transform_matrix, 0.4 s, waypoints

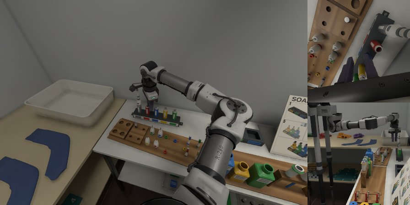R 769 137 944, 1 0 -100, 85 52 1, 25. Base. Camera 253 16 1427, 75 15 -65, 19 -98 0
matrix: -0.520 0.854 0.013 0.769 0.854 0.520 -0.003 0.137 -0.009 0.009 -1.000 0.944; gripper: 0.025
base: 0.000 0.000 0.000

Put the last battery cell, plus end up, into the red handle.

matrix: -0.521 0.853 0.016 0.720 0.853 0.521 0.000 0.194 -0.009 0.014 -1.000 0.896
base: -0.001 0.000 0.000
